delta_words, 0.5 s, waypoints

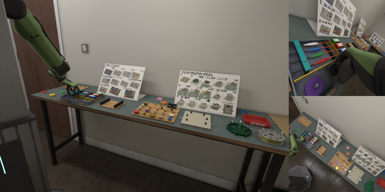R -556 408 1176, 3 100 1, 99 -3 13, 40, tips 16 18 125, 24 74 126, 6 73 125, -10 43 56. Base. Camera 455, 1 32 95, 100 -3 0

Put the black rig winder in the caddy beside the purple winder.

R down 9 tipaway 0 close 14t502518497i499491499m500492498r500500500 B500500500
